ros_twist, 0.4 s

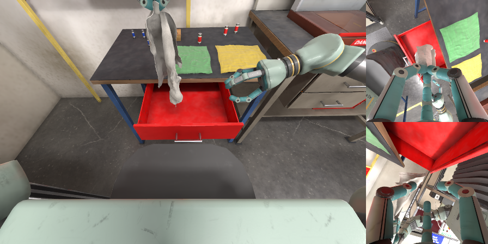R 437 -177 896, 0 89 -46, -100 0 0, 50, tips 0 -33 146, 28 16 146, -29 17 146. L 467 45 1111, 23 4 -97, 96 12 24, 1, tips 0 8 144, 8 -2 143, -8 -5 144. Base. Head 0 55. Camera 97 -19 1189, 57 1 -82, 0 -100 -2

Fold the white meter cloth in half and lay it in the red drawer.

right_twist: {linear: {x: 0.002, y: 0.007, z: 0.001}, angular: {x: 0.02, y: 0.00, z: 0.00}}
right_gripper: {position: 0.050}
right_thumb: {thumb_x: 0.000, thumb_y: 0.000, thumb_z: 0.000}
right_index: {index_x: 0.000, index_y: 0.000, index_z: 0.000}
right_middle: {middle_x: 0.000, middle_y: 0.000, middle_z: 0.000}
left_twist: {linear: {x: 0.006, y: 0.001, z: 0.003}, angular: {x: -0.14, y: 0.09, z: 0.56}}
left_gripper: {position: 0.000}
left_thumb: {thumb_x: 0.000, thumb_y: 0.000, thumb_z: 0.000}
left_index: {index_x: 0.000, index_y: 0.000, index_z: 0.000}
left_middle: {middle_x: 0.000, middle_y: 0.000, middle_z: 0.000}
cmd_vel: {linear: {x: 0.000, y: 0.000}, angular: {z: 0.000}}
head: {pan: 0.00, tilt: 0.00}
